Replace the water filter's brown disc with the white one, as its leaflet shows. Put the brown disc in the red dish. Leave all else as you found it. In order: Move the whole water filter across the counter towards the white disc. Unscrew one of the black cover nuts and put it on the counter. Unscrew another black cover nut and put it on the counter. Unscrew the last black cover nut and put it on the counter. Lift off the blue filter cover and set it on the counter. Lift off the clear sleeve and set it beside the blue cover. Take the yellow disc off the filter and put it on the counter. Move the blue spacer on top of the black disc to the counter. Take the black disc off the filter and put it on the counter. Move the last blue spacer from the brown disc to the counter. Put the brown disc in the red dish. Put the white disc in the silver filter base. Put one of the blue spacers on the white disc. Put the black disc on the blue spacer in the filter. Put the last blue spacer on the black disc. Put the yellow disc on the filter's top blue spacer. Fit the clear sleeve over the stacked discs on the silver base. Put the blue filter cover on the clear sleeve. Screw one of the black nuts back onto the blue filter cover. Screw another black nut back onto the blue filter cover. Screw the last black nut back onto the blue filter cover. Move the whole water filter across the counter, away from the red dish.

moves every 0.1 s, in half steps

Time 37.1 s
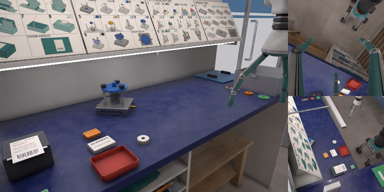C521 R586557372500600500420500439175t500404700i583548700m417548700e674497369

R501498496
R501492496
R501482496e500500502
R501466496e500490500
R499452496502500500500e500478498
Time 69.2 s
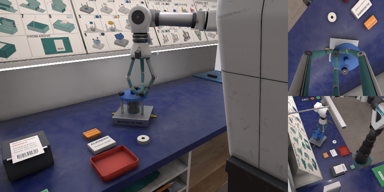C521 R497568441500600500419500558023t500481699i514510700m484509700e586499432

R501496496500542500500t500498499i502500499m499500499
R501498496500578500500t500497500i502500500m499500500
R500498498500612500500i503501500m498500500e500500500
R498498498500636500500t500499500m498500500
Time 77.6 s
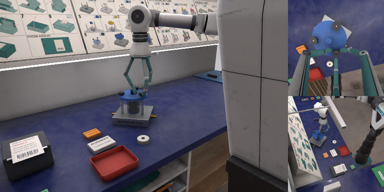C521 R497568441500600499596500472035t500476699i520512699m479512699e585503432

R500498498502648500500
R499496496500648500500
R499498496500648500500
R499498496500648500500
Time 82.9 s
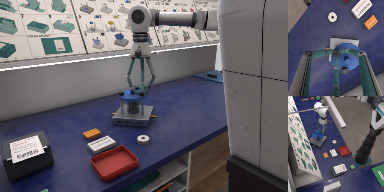C521 R497568441500600500419500558022t500482699i515509699m485509699e586499432

R499496494500542500500t500499500i501501500m499501500
R499498494500578500500t500499500i502501500m499501500
R499498496500610500500t500498500i502502500m499501500e502498500
R498498498500634500500t500497500i503502500m498501500
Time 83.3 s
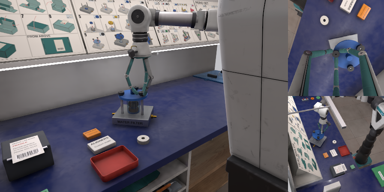C521 R497568441500600500447500585027t500480699i517510699m483511699e585499432

R500496498500642500500m498501500
R501498496500644500500
R501498496500644500500
R500498498502642500500i501500500m499500500
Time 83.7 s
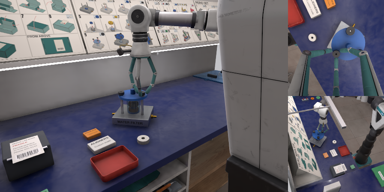C521 R497568441500600499529500596032t500478699i519512699m481512699e585500432

R500498498502642500500t500499500
R500498498502644500500i501500500m499500500
R501498496500644500500
R499498496500644500500
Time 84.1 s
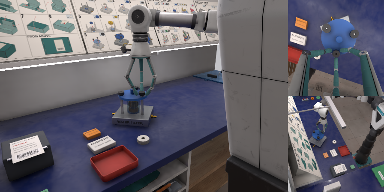C521 R497568441500600500591500541034t500477699i520512699m480512700e586501432

R499498496500644500500
R499498496500644500500
R500496498500644500500
R500496498500642500500
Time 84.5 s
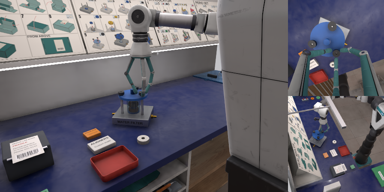C521 R497568441500600500591500458034t500477699i520512699m480512700e586503432

R500498498500642500500
R499498496500644498500
R499498496500644498500
R499498496500644498500
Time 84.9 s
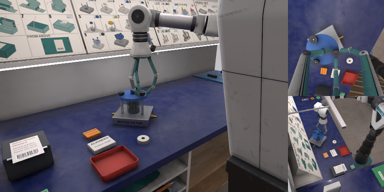C521 R497568441500600500528500404034t500477699i520512699m480512700e585505431

R500498498502644500500
R500498498502644500500
R501496496500636500500e504504499
R499496496500596500500
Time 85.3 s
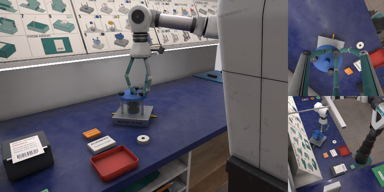C521 R497568441500600500446500416034t500477699i520512699m480512700e585507431

hold
hold
R501498496500502500500
hold
Rt500502500i498499500m502498500
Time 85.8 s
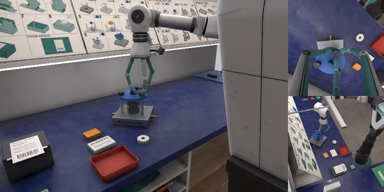C521 R497568441500600500429500429034t500477699i520512699m480512700e585506431

R498498498500498500500t500504500i497498500m504497500
R498498498500494500500i497498500m504497500
R498498498500490500500t500504500i497498500m504498500
R499496496500488500500t500499500i497498500m504498500
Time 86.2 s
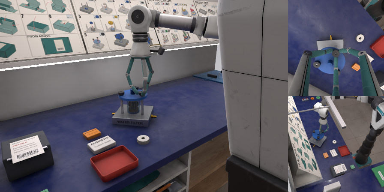C521 R497568441500600500432500427025t500480699i516509699m484509700e585506431

R501496496500488500500i497498500m505498500
R501496496500480500500t500501500i501500500m501500500
R501498496500442500500t500506498i495497498m507497497
R501498496500400500500t500511497i489494496m512494495
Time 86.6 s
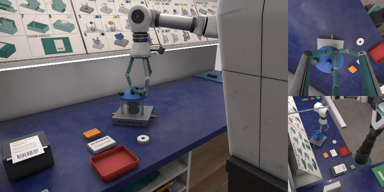C521 R497568441500600500449500414023t500481699i515509699m484507700e585506431

R501498496500368500500i488493496m514494495
R501496496500356500500t500509498i488493496m515494495
R499496496502352500500
R499496496502352500500t500510497i487491495m517494494
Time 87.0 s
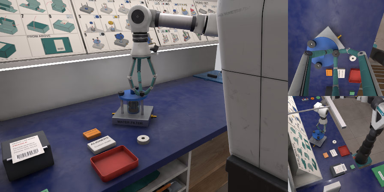C521 R497568441500600500530500405022t500482699i515509699m485507699e585504431

R499496496500352500500t500511496i485490494m518493493
R498496498500354500500t500512496i484490493m519492493
R498496498500354500500
R500496498500354500500
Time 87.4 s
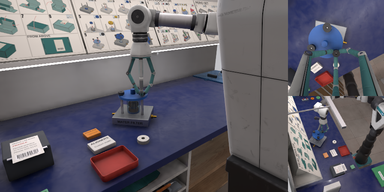C521 R497568441500600500593500462021t500483698i515509699m486508699e585503432

R500496498500352500500
R498496498500352500500
R498496498500352502500
R498496498500354502500i483489493m518493493
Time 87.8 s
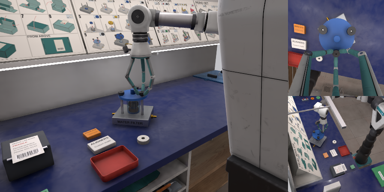C521 R497568441500600500588500547021t500483698i515510699m485508699e585501432

R498494498500354500500
R499494496500352500500
R497494495500352500500i484488494m520493493
R499494496500352500500
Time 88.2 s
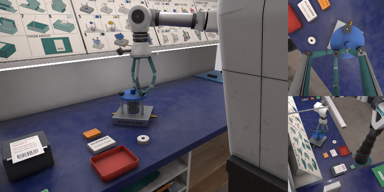C521 R498568441500600500520500598021t500483698i514510699m485508699e586500432

R497492495500352500500
R497492495500352500500
R497492495500352500500
R499494496500362500500
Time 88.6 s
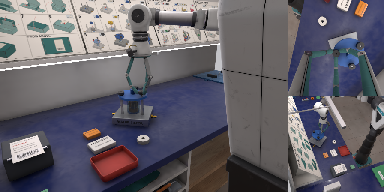C521 R498567441500600500437500578021t500483698i516509699m486509699e586499432

R497496495500402500500t500510497i482490493
R497498495500448500500
hold
hold
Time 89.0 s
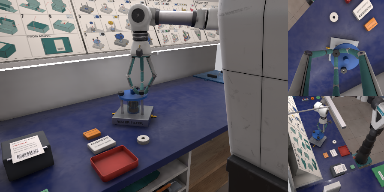C521 R497567441500600500415500553021t500483698i516509699m486508699e586498432

R499498494
hold
R499494494
R499478496i481491492m518492493
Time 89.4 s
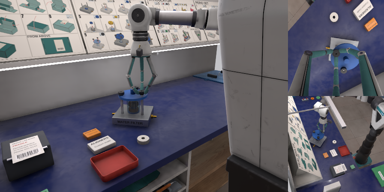C521 R497567441500600500415500553021t500483698i516509699m486509699e586498432

R501458494498506500500
R517440497500524500500
R541436499500548500500t500506499i487494496m513495496
R575452504500582500500
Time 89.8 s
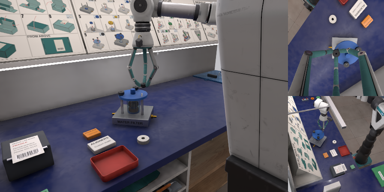C521 R501557441500600500426500567022t500483699i516509699m486509699e588495432

R601478506500608500500i486494495
R614508509500624500500e613498484
R614534509500630500500t500508497i484493494m514494495
R599560506498630500500t500510497i482492493m516493494
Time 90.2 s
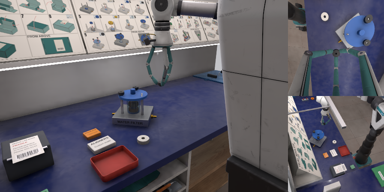C521 R520559443500600500489500599021t500483698i515509699m486509699e606494430

R579584502498630500500t500511497i480491493m518492494
R551602501498630500500t500510497m518492493
R527614499500632498500i481491493
R511618498500632498500
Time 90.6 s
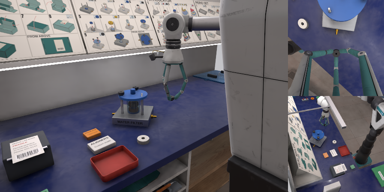C521 R529577444500600499562500578021t500483698i515510699m486509699e616500427

R503618496502628500500
R500606498502608500500
R501590496502584500500
R500564498500550500500
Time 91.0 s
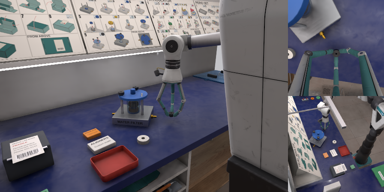C521 R529596444500600499596500527021t500483698i515510699m486509699e615508426

R499542496502524500500t500508498i484493494m516494495
Rt500505499i486494496m513496496
R499506496i485494495
hold
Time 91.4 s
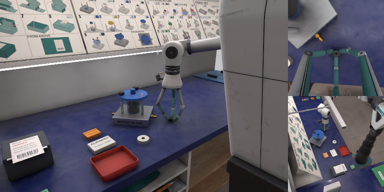C521 R529600443500600500598500522022t500483699i515510699m486509699e615510425

hold
R500498498
hold
R500498500
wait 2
R500498498
hold
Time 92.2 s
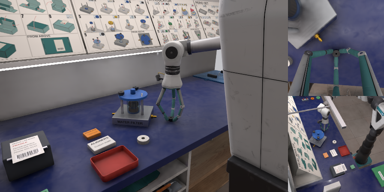C521 R529600444500600500598500522022t500483699i515510699m486509699e615510425

hold
R501498496500504500500t500503499i492497497m507498498
R501498496500506500500t500501500i500500501m500500501
R501498496500506500500t500499500i501501500m499501500
R498498498500504500500t500498500i501501500m499501500
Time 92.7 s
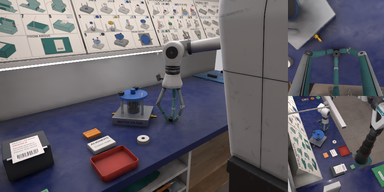C521 R529600444500600500598500519024t500482699i517511700m485509700e615510425

R498496498t500497500i501501499m498501499
R498490498t500497500i502501500m498501500e504490501
R500474498t500495500i505502500m494503500
R500454498500502500500i504501500
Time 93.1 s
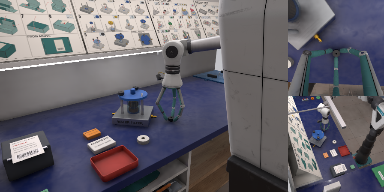C521 R529599444500600500598500518031t500478699i519512699m482511700e615509425

R499430496500510500500t500497500
R499410496500524500500
R499400496500554500500
R498398498500584500500
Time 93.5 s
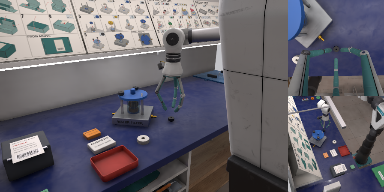C521 R529585444500600500600500505038t500475699i522512699m478513700e616504426

R490400498500610500500
R482402499500622500500
R464408497500628500500
R450416497500630500500e452478518
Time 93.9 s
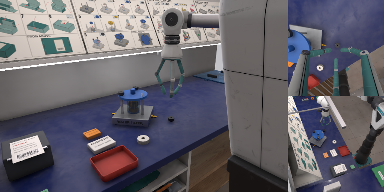C521 R527569444499600500580501441038t500475699i522512699m478513700e614500427

R431432497500630500500e435482521
R419446497498630500500e423486520
R409466499498630500500
R405478499500630500500
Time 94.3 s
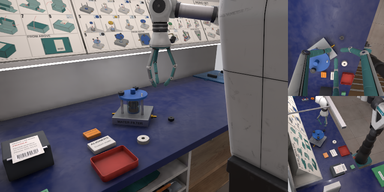C521 R514559444499600499516500401038t500475699i522512699m478513700e601498431

R401490498500630498500
R401494498502630500500
R399496498500630500500
R400498500502628500500
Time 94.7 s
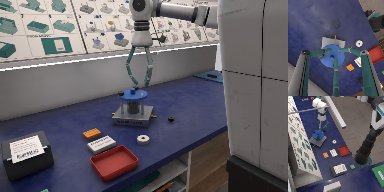C521 R497558445500600500442500419038t500475699i522512699m478513700e584499432

R401498498500626500500
R405500499502618500500
R417504497502596500500
R435508498502568500500
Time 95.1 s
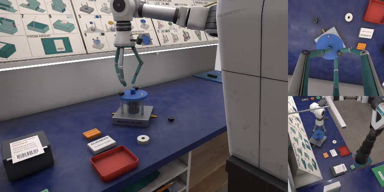C521 R480558445501600499403500475038t500475699i522512699m478513700e567499430

R462510497502538502500
hold
hold
R500498498
